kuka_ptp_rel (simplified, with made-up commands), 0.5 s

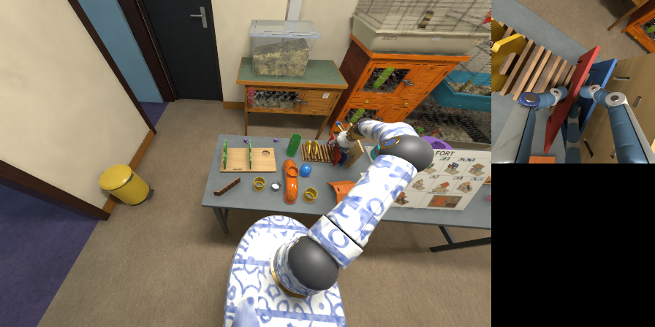R joints 46 59 27 71 -22 32 71, 663 -314 92, 42 -6 -91, -1 -100 6, 23, tips 0 -19 147, 17 10 147, -17 10 147. Torso joints 529. Base. Camera 13 156 783, 58 4 -82, 7 -100 0

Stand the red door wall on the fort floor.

PTP_REL {A1 -0.31, A2 0.96, A3 -0.25, A4 -0.83, A5 -0.02, A6 -0.20, A7 -0.15}
GRIP(0.0)
SET_thumb({thumb_x 0.0, thumb_y 6.8, thumb_z -0.3})
SET_index({index_x -7.1, index_y -4.1, index_z -0.2})
SET_middle({middle_x 5.9, middle_y -3.5, middle_z 0.2})
